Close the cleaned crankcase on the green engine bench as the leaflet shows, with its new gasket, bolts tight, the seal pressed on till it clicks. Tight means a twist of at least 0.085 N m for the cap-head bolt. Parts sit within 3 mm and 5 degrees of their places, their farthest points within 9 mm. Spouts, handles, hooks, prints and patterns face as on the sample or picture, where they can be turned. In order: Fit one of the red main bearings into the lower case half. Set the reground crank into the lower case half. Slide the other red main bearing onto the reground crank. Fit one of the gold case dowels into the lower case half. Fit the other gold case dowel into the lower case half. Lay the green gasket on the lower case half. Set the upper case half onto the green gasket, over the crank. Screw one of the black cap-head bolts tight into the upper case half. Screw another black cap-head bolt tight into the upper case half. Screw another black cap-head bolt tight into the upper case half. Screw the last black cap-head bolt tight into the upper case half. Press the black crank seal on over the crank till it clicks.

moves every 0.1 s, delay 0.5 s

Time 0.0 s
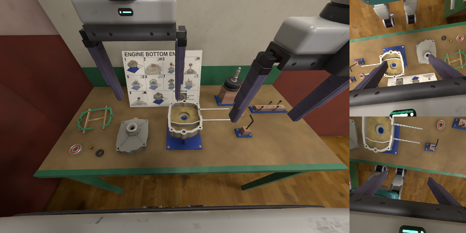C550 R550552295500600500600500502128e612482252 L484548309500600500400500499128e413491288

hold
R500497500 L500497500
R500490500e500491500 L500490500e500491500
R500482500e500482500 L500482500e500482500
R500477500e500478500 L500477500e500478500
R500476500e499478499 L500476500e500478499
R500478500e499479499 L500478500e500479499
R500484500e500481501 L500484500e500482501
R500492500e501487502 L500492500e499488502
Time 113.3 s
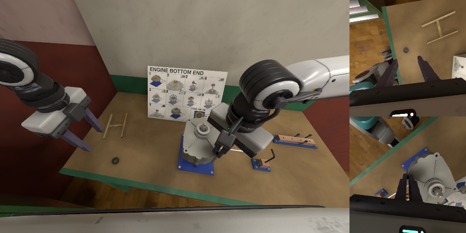C550 R536594291500600500449500586008e610516286 L431590302500600500516500599062e369521260

hold
hold
hold
hold
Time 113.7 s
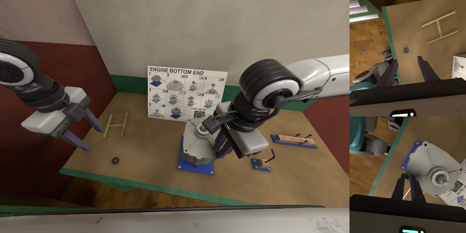C550 R536594292500600500477500597018e610515286 L431590302500600500516500599062e369521259

hold
R499500499500475500500e499499501
R499499499500450501500
R499499500500443501500
R500500500500443500500e500504501
R500500500500442500500
R500500500500442500500
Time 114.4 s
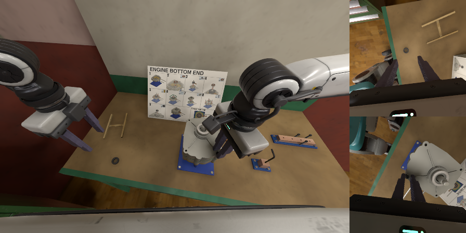C550 R536594292500600500476500597017e609515286 L431590302500600500516500599062e369521259

R500500500500442500500e501504501
R500500501499442500500
R500500500499442500500
R500501500500442501500e502504499
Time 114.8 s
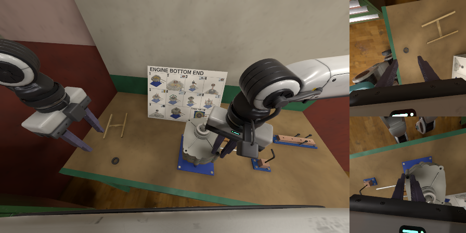C550 R536594291500600500408500539017e609516287 L431590302500600500516500599062e369521259

R500500500500442501500
R500500500499442500500
R500500500499442500500e500504501
R500500500500442501500
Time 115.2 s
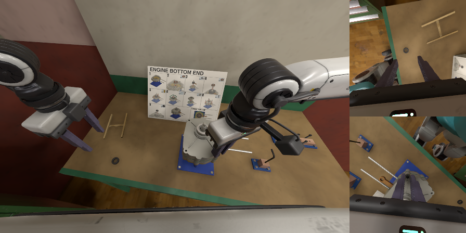C550 R536594292501600500407501463017e610519287 L431590302500600500516500599062e369521260

R500500500500442501500
R500500500500442500500e499502501
R500500500500442500500
R500500500500442500500
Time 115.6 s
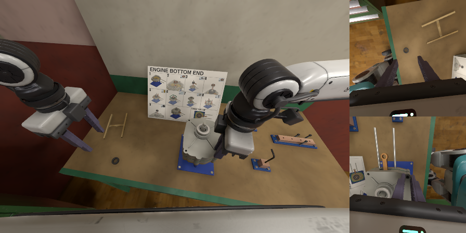C550 R536594291500600500482500402017e610521287 L431591302500600500516500599062e369521260

R500500500500442500500
R500500500499442500500e499502501
R500500500499442500500
R500500500500442500500
